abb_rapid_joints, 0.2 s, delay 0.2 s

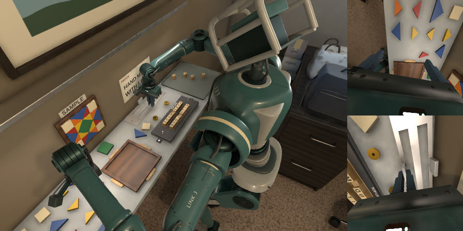R joints 92 18 -105 83 -86 76 -27, 494 -49 34, 0 0 -100, 100 4 0, 8. L joints 97 95 -85 109 -87 101 -84, 335 484 164, 1 0 -100, 99 -16 1, 110. Torso joints 334. Base. Camera -19 585 802, 35 -59 -73, -87 -50 -1
T_ROB_R: MoveAbsJ [92.1,17.6,-105.3,83.1,-86.2,75.6,-27.2], vmax, fine, tool0;
T_ROB_R: g_MoveTo 7.6;
T_ROB_L: MoveAbsJ [97.0,94.7,-84.8,109.2,-86.7,101.1,-84.4], vmax, fine, tool0;
T_ROB_L: g_MoveTo 110.0;
Set_torso [334.2];
Set_base [0.0,0.0,0.0];

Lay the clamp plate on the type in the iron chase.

T_ROB_R: MoveAbsJ [94.9,18.3,-103.6,84.6,-84.3,78.3,-27.0], vmax, fine, tool0;
T_ROB_R: g_MoveTo 0.0;
Set_base [-0.1,0.0,0.0];
